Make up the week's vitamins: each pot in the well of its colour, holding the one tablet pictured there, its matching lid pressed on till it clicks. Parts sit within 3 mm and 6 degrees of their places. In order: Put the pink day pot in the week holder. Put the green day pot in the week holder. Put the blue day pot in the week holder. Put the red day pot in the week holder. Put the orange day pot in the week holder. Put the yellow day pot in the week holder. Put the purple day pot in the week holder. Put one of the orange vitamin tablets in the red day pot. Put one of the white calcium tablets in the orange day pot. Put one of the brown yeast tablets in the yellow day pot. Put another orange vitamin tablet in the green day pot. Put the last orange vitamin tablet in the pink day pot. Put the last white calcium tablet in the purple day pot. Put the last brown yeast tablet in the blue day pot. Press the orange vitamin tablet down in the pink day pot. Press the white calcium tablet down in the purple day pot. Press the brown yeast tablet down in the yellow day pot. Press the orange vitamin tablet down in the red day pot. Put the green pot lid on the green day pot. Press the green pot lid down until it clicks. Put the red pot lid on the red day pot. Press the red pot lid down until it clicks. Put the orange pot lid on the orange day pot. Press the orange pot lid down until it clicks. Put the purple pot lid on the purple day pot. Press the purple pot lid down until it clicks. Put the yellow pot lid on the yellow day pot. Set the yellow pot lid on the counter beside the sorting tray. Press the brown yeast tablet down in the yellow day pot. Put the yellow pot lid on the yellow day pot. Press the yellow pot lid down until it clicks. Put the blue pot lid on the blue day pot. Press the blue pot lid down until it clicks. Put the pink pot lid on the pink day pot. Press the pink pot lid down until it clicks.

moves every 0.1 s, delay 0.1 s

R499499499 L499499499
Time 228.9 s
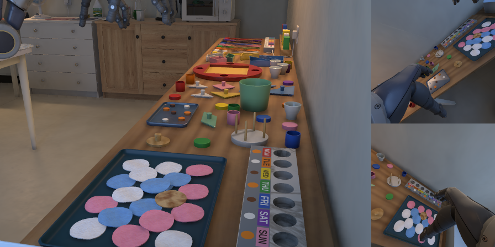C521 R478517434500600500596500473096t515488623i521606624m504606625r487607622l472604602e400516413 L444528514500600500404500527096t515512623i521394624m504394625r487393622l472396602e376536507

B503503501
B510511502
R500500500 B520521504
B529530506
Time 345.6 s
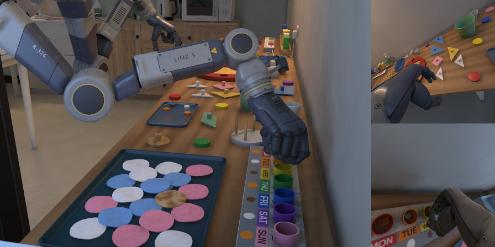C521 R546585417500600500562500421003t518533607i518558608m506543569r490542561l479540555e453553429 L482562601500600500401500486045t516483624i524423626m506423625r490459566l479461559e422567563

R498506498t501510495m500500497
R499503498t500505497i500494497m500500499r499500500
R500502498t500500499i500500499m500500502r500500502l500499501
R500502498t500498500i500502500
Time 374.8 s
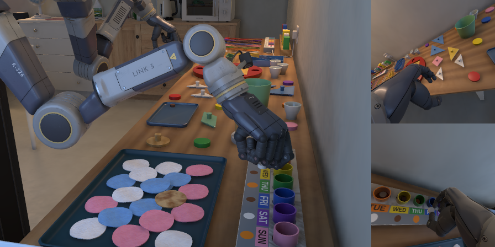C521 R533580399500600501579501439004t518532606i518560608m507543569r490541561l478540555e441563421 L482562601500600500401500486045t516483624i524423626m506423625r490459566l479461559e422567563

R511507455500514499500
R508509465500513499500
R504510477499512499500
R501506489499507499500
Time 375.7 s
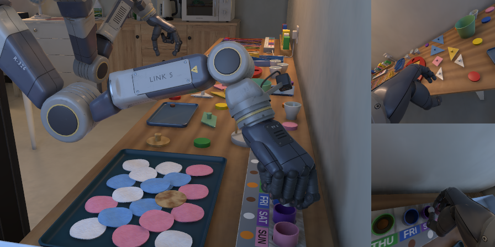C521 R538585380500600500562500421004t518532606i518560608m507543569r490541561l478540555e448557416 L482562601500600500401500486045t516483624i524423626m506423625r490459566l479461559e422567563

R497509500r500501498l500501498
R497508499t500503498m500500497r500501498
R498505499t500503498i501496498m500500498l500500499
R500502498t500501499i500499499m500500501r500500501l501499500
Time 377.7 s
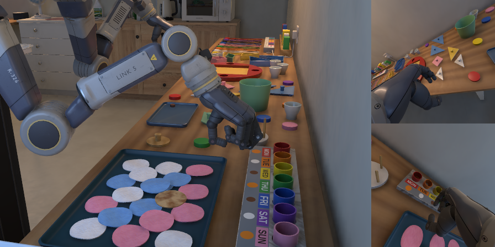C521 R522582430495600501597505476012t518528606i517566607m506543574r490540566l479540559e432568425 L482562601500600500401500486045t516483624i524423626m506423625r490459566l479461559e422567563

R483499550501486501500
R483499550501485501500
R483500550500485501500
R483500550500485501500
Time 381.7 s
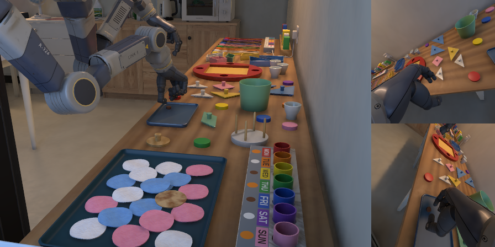C521 R486591539498600497553503585012t518528606i517567608m506543574r490540566l479539560e437559453 L482562601500600500401500486045t516483624i524423626m506423625r490459566l479461559e422567563

hold
Ri500499500
hold
R498500499
R498506499
R498512500
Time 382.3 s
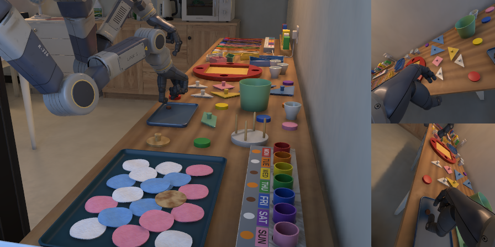C521 R487591540500600500553500585012t518528606i517566608m506543574r490540566l479539560e436560452 L482562601500600500401500486045t516483624i524423626m506423625r490459566l479461559e422567563

R498513500
R498510499t500504500i501495500
R498505499t500505500
R499502499i501494500
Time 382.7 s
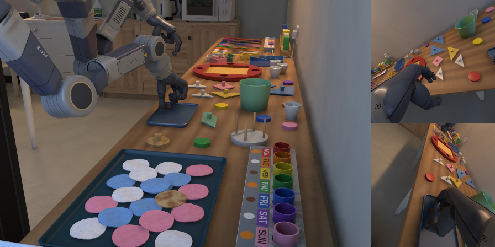C521 R487596540500600500553500585012t518528606i517566608m506543574r490540566l479539560e435561451 L482562601500600500401500486045t516483624i524423626m506423625r490459566l479461559e422567563

Ri501494500
Rt500501500i500494500
Rt500498500i500499499
Rt500500499i500499498m500500498r500501498l500500498
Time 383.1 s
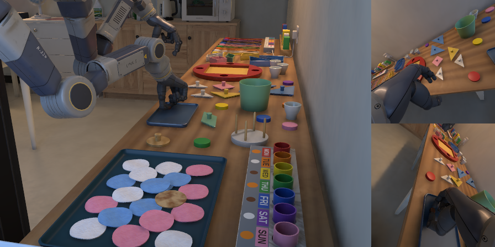C521 R487597540500600500553500585004t518532607i519559609m506543574r490540566l479539560e435561451 L482562601500600500401500486045t516483624i524423626m506423625r490459566l479461559e422567563

Rt500502498i500497498m500500497r500500497
R499498499t500504499r500500497l500500497
R499491499500502499500m500500497r500500497
R500484496500505499500t500502499l500501498
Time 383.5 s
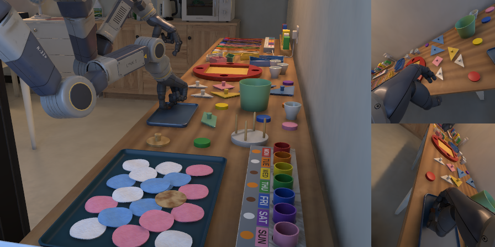C521 R486597540500600500553500585004t518532606i518558608m506543571r490540564l479539557e435561451 L482562601500600500401500486045t516483624i524423626m506423625r490459566l479461559e422567563

R504481486500510500500m500501498r500501498
R509480474500515500500
R512482464500517500500
R515485458500518500500
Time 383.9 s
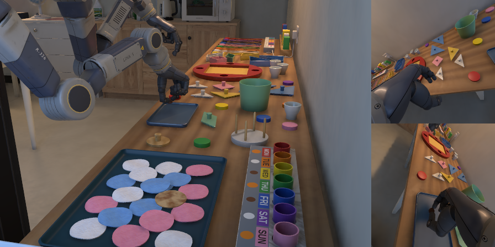C521 R489589534500600500565500576004t518532606i518558608m506544569r490541561l478540555e434562450 L482562601500600500401500486045t516483624i524423626m506423625r490459566l479461559e422567563

R516488455500518500500
R517490453500517500500
R517492452499516500500
R517493452499516500500
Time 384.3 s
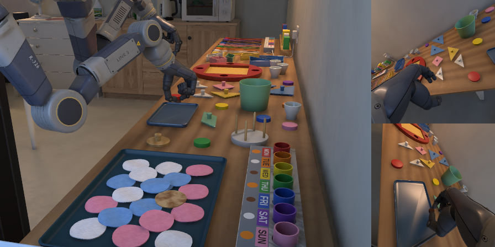C521 R495584517500600501581499558004t518532606i518558608m506544568r490541561l479540555e431566443 L482562601500600500401500486045t516483624i524423626m506423625r490459566l479461559e422567563

R517494452500516500500
R517494452500515500500
R517495452499515500500
R517496452499515500500
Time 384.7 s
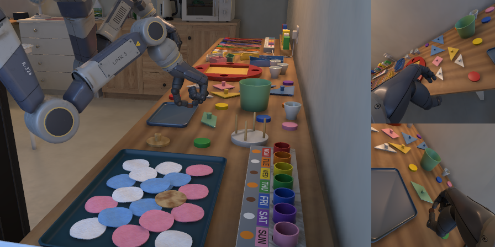C521 R504581493500600501594499534004t518532606i518558608m506544568r490541561l479540555e429569437 L482562601500600500401500486045t516483624i524423626m506423625r490459566l479461559e422567563

R517496452500515500500
R517496451500515500500
R517497452500515500500
R517498452499515500500
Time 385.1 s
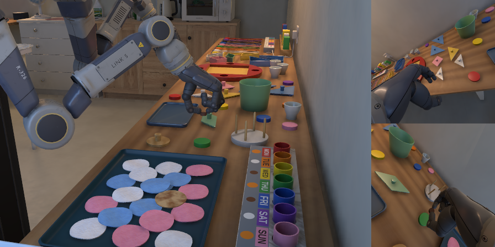C521 R512579471500600501599500511004t518532606i518558608m506544568r490541561l479540555e429569433 L482562601500600500401500486045t516483624i524423626m506423625r490459566l479461559e422567563

R517498452499515500500
R517498452500515500500
R517499452500515500500
R517499452500515500500
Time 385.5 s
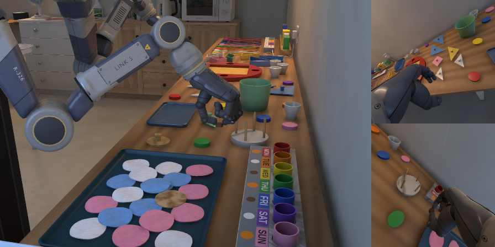C521 R520579449500600500599500487004t518532606i518558608m506544568r490541561l479540555e431569430 L482562601500600500401500486045t516483624i524423626m506423625r490459566l479461559e422567563

R517500451499516500500
R517500451499516499500
R517501452500516499500
R517501452500516499500
